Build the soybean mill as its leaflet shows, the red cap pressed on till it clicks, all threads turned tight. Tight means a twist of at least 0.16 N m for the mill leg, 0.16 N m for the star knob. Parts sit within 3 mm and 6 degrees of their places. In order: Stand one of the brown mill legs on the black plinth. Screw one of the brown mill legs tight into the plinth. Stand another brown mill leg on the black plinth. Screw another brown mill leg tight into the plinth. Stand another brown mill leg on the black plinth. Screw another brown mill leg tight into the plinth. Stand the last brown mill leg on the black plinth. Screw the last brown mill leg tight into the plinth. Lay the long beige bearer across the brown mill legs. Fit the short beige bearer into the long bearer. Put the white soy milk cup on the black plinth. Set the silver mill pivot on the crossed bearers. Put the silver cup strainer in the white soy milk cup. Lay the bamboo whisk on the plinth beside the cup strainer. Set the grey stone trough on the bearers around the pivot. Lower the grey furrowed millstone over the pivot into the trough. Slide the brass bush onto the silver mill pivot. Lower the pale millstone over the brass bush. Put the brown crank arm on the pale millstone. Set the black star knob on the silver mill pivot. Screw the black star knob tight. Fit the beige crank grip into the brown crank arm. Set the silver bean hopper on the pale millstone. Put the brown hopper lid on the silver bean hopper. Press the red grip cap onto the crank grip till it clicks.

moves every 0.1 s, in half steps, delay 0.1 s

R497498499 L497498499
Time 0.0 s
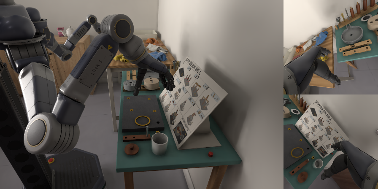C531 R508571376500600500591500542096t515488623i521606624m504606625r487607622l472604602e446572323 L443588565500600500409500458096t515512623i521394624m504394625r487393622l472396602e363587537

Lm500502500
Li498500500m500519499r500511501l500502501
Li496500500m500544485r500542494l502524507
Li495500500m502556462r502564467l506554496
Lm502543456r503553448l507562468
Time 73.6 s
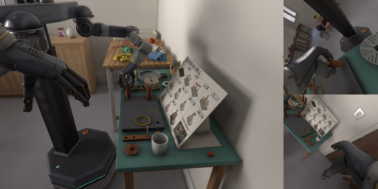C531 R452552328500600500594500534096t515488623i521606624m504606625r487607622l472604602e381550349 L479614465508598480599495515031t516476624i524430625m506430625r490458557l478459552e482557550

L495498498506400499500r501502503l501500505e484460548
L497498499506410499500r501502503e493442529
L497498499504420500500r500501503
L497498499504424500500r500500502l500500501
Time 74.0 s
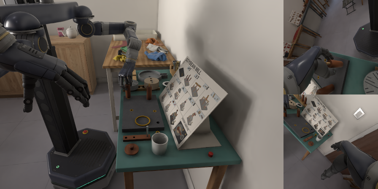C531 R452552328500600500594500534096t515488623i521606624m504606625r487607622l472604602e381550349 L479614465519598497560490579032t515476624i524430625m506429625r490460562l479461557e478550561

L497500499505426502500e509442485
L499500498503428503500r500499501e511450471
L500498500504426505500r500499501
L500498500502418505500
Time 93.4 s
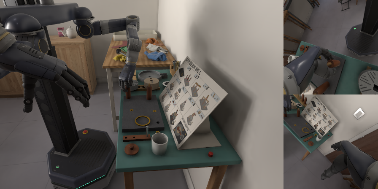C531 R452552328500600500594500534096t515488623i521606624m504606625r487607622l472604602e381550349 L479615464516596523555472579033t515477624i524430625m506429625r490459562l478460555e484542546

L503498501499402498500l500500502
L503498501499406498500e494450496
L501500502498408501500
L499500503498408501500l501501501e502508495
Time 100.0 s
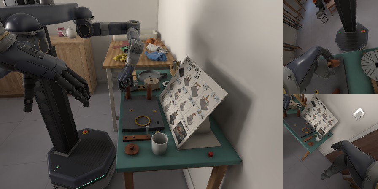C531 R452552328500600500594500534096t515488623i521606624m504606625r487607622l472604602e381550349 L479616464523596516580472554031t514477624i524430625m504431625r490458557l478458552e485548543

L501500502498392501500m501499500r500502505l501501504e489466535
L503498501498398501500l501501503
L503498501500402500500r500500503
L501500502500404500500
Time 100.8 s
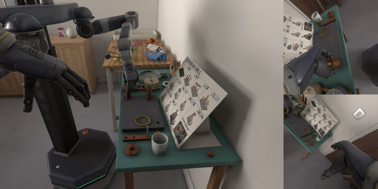C531 R452552328500600500594500534096t515488623i521606624m504606625r487607622l472604602e381550349 L479616464486596524448472581033t515477624i523430625m506429625r490460563l479461557e483536549

L500500504500392500500e513506455
L500500504500388500500
L500498504500386500500e513512444
L498498505500384500500r500500501l500500501
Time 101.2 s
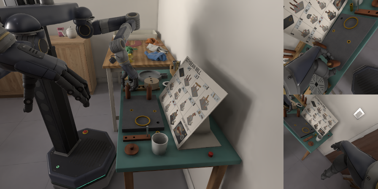C531 R452552328500600500594500534096t515488623i521606624m504606625r487607622l472604602e381550349 L479616464474596508408472529033t515477624i523430625m506429625r490460563l479461557e486538541

L498500505503384501500r500500502e509520441
L496500506501384502500l500500502
L495500504500386500500e505530461
L495500504500420500500r500500501
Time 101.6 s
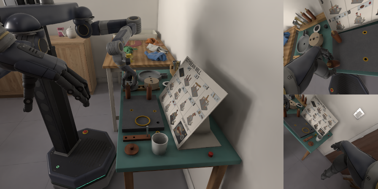C531 R452552328500600500594500534096t515488623i521606624m504606625r487607622l472604602e381550349 L479615464479596482426472439033t515477624i523430625m506429625r490460565l478461558e487543530

L497500503500468500500
L499500503500494500500
hold
Lt500499500m500502500
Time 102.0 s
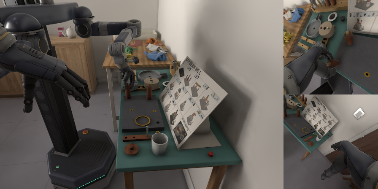C531 R452552328500600500594500534096t515488623i521606624m504606625r487607622l472604602e381550349 L479616464487596476452473417033t515477624i523430625m506429625r490460566l478461559e488546527

L498498501500502500500t500491500i500509500m500510500
L498498501500506500500t501495499i500502500m500503499
L498500501500522500500t502482495i499507498m500508496r500500498l501500498
L497500499498540501500t503470488i498513495m500514493r500500497e500484509
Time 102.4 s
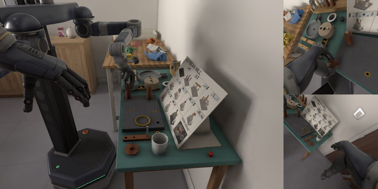C531 R452552328500600500594500534096t515488623i521606624m504606625r487607622l472604602e381550349 L479616464486596477449473419027t515474624i524432626m506432626r490460566l478461559e488545527

L500498500498564501500t504464484i498519494m499518492l501500497
L502498499500590500500t503466485i498519494r500500497e498478529
L501498497500602500500t502469487i498518495r500500497l501500498
L499498498498604501500t501476491i498513496m501515494l500500498e493480549
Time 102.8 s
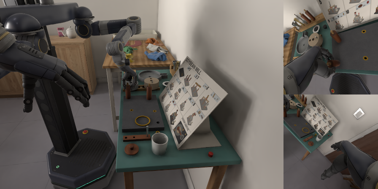C531 R452552328500600500594500534096t515488623i521606624m504606625r487607622l472604602e381550349 L479616464475596489413473458024t516471623i524433625m505432625r490460562l479461556e487542531

L499498498498604501500r500500497l500500498
L497498499500604500500t501475491m501514495l500500498e490484552
L497498499500604500500r500499497l500499498
L497498499498604501500e487492545
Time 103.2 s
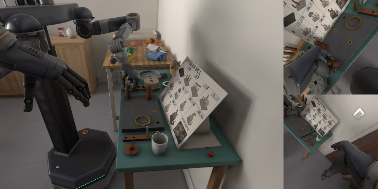C531 R452552328500600500594500534096t515488623i521606624m504606625r487607622l472604602e381550349 L479616464474596510410473533024t516472623i524433625m505432625r490460559l479460554e486538541

L496498500499602503500t502472489i498514496m500516494l500499498
L496500500500598500500t501473490i498513496m500515494r499499498e492492526
L496500502500596500500t502469487i498516495m500517493l500499498e494492516
L496498502501596502500t501474491i498512497m501514495
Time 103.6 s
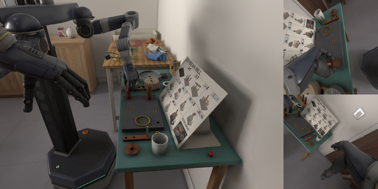C531 R452552328500600500594500534096t515488623i521606624m504606625r487607622l472604602e381550349 L479616464488596525457473586024t515472624i524434625m505432625r490459557l478459552e483536549

L496498502501596502500t502469487i497515495m500517493r500498499
L496500502500598500500t502468487m500517493e506538493
L495500504500600500500t502467486i497516494
L497498503500602500500t503464484i498518494m500519492e510534474
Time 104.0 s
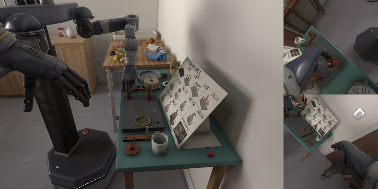C531 R452552328500600500594500534096t515488623i521606624m504606625r487607622l472604602e381550349 L479616464505596527517472595024t515472624i524434625m505433625r490457556l478458551e483541550

L497498503500592500500t503463483
L499498503502554499500m500520491
hold
hold
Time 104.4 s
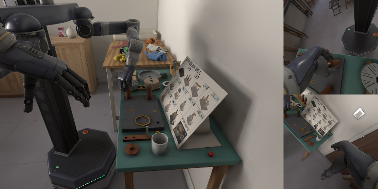C531 R452552328500600500594500534096t515488623i521606624m504606625r487607622l472604602e381550349 L479616464519596518569473567023t516471624i525434625m505433625r490457556l478458551e485547546

L499498503502528499500e504498485
L499500503501554497500
L499500503501562497500
L499498503501560497500e507502466
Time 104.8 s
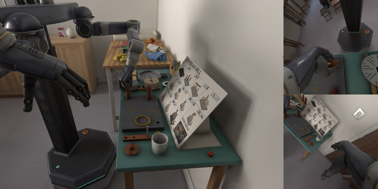C531 R452552328500600500594500534096t515488623i521606624m504606625r487607622l472604602e381550349 L479616464523596513584473547023t516471624i525434625m505433625r490457556l478458551e485548543

L499498503502538499500
L499498503502514499500t499464483i496518493m501519491
hold
hold
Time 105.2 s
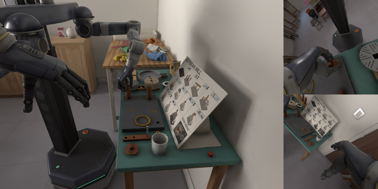C531 R452552328500600500594500534096t515488623i521606624m504606625r487607622l472604602e381550349 L479616464525596507593474527023t519471624i524433625m505433625r490457556l478458551e486548539

hold
L499500503501528497500t497464483
L498500505501552497500e505496472
L500500504501538497500
L499500503
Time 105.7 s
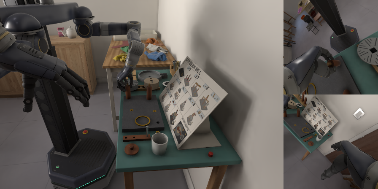C531 R452552328500600500594500534096t515488623i521606624m504606625r487607622l472604602e381550349 L479616464527596502596473509023t519471624i523433625m505433625r490457556l478458551e487548537

Lt494464484m501518492
hold
hold
hold
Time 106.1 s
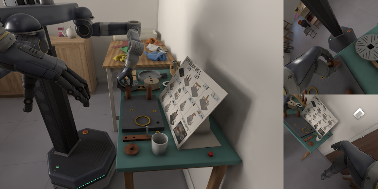C531 R452552328500600500594500534096t515488623i521606624m504606625r487607622l472604602e381550349 L479616464527596500596473505023t519471624i523433625m505434625r490457556l478458551e487548536

Lt493464483
L500500504
hold
Lt492464483
hold
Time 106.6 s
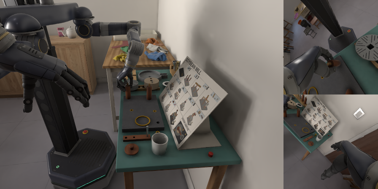C531 R452552328500600500594500534096t515488623i521606624m504606625r487607622l472604602e381550349 L479616464527596500596473505023t519471624i523433625m505433625r490457556l478458551e487548536

hold
L500500504502530499500
L500502504502552499500t492464483
L499502503503538497500e503494477
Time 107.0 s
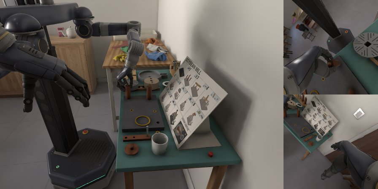C531 R452552328500600500594500534096t515488623i521606624m504606625r487607622l472604602e381550349 L479616464526596496596474491023t518471624i522433625m504433625r490457556l478458551e487548535

L499500503503516497500
hold
hold
Lt493472489i500515496m501515494
Lt496490497i500505499m501505498
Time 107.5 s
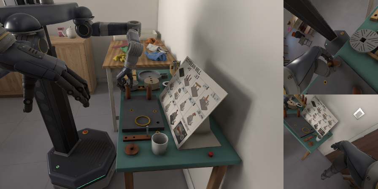C531 R452552328500600500594500534096t515488623i521606624m504606625r487607622l472604602e381550349 L479616464526596494595473482023t521471624i522433625m504434625r490457556l478458551e487548533

Lt500501500i500499500m500499500
Lt499502500i499498500m500498500
Lt499503500i499497500m500496500
Lt499504500i500496500m500495500
L499498503t497509500i501492500m501493500r500502504l500501504
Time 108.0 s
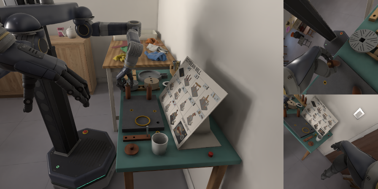C531 R452552328500600500594500534096t515488623i521606624m504606625r487607622l472604602e381550349 L479616464527596494594473480028t521473624i522430625m504431625r490457556l478458551e487548533

Lt496507500i501494500m502496500r500501504l500501503
Lt496504500i501498500r500502507l501502506
Lt497501500i501502500l500500503
Lr500500504l500500503
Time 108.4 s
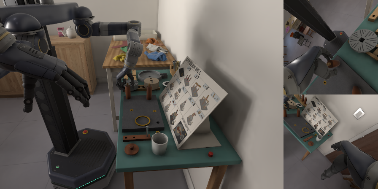C531 R452552328500600500594500534096t515488623i521606624m504606625r487607622l472604602e381550349 L479616464527596495594473480041t517481624i523423625m506426625r490459560l478460554e487548533

Lr500500502l500500502
Lr500500502
Lt499500500
L498488501t499501500i500499500m500499500r500500502l501500501
L498468501
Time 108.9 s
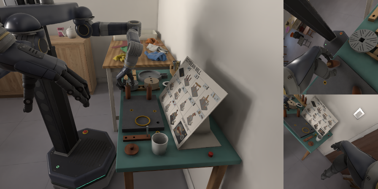C531 R452552328500600500594500534096t515488623i521606624m504606625r487607622l472604602e381550349 L479616464527596494594473480040t516481624i523426625m506426625r490459565l478460558e487547533

Re502498499 L502444504e500470504
L508424508498494501500l500501501e498456510
L531422521497478503500
L566438541494454507500
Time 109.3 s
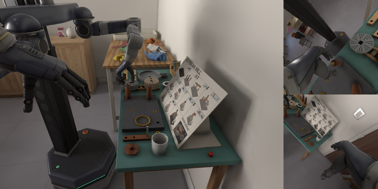C531 R452553328500600500594500534096t515488623i521606624m504606625r487607622l472604602e381550349 L480605465527596494594473482042t515482624i523425625m506425625r490459566l479461559e487541534

L590462556491434508500
L602482562490426507500e480506574
L602494564489426505500e479506566
L602498564488426503500e476508561
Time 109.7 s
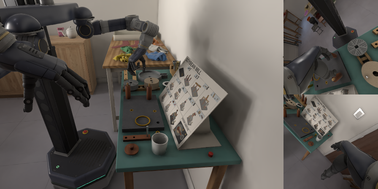C531 R452552328500600500594500534096t515488623i521606624m504606625r487607622l472604602e381550349 L498595476523597500594478526042t515482624i523425625m506425625r490459566l479461560e484540549

L602498562487426501500e477510552
L602498562487426499500e478514545
L602498564488426497500e476510541
L601498565489424494500e479508536
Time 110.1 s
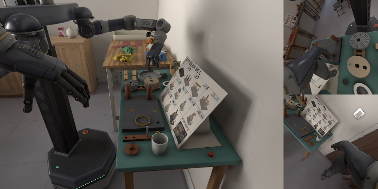C531 R452553328500600500594500534096t515488623i521606624m504606625r487607622l472604602e381550349 L518595488520598502570484570042t515482624i523425625m506425625r490459566l479461560e479542561

L600498563488424492500e485506526
L599498561489426490500e487504521
L601500561491424489500e489502516
L601502561493424488500e494502507
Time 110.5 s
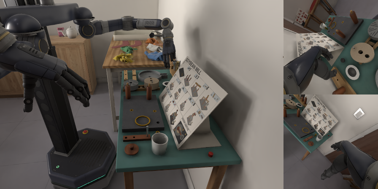C531 R452552328500600500594500534096t515488623i521606624m504606625r487607622l472604602e381550349 L544594504522597506512491599042t515482624i523425625m506425625r490459566l479461560e475543567

L593506558494430487500e503496497
L582512547497438488500
L564514535498452490500
L544522525499466492500
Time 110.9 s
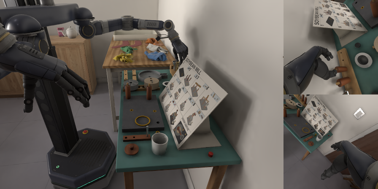C531 R452553328500600500594500534096t515488623i521606624m504606625r487607622l472604602e381550349 L565596517524596514459497591042t515482624i523425625m506425625r490459566l479461560e475543567

L526528515501480493500
L511524504502492495500
L500516500501498497500
L497510499500500500500
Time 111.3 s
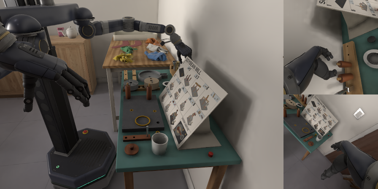C531 R452552328500600500594500534096t515488623i521606624m504606625r487607622l472604602e381550349 L572601521525595518443500582042t515482624i523425625m506425625r490459566l479461560e476545565

hold
hold
hold
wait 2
L497498499
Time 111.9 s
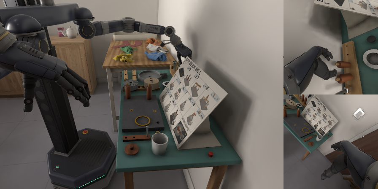C531 R452552328500600500594500534096t515488623i521606624m504606625r487607622l472604602e381550349 L572603520525595518443500582042t515482624i523425625m506425625r490459566l479461560e476546565

hold
hold
hold
L496512502
L496526502
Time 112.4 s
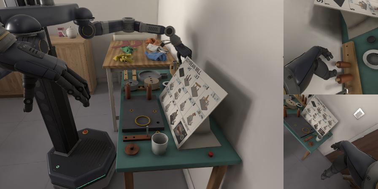C531 R452552328500600500594500534096t515488623i521606624m504606625r487607622l472604602e381550349 L572603520525595518443500582042t515482624i523425625m506425625r490459566l479461560e476546565

L496540502
L498546501
L498538501
L498526501
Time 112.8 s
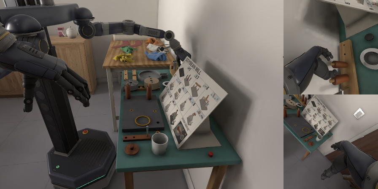C531 R452552328500600500594500534096t515488623i521606624m504606625r487607622l472604602e381550349 L571609520525595518443499582042t515482624i523425625m506425625r490459566l479461560e476551565

L499514503
L498506501
hold
hold
